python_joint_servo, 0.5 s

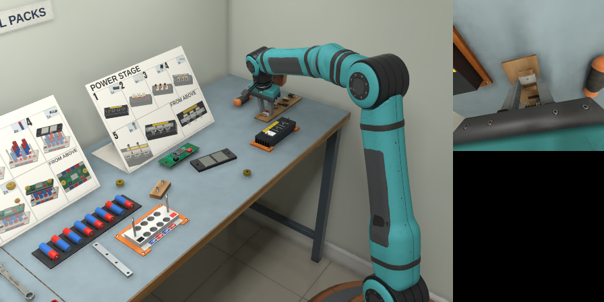R joints -21 16 94 -14 66 72, 790 225 22, 17 -18 -97, 72 70 0, 32. Camera -718 566 850, 83 -10 -55, -13 -99 -1
arm.servo_j([-0.365, 0.273, 1.633, -0.251, 1.144, 1.258])
arm.gripper.move(0.032)

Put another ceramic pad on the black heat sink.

arm.servo_j([-0.370, 0.235, 1.585, -0.243, 1.228, 1.240])
arm.gripper.move(0.028)
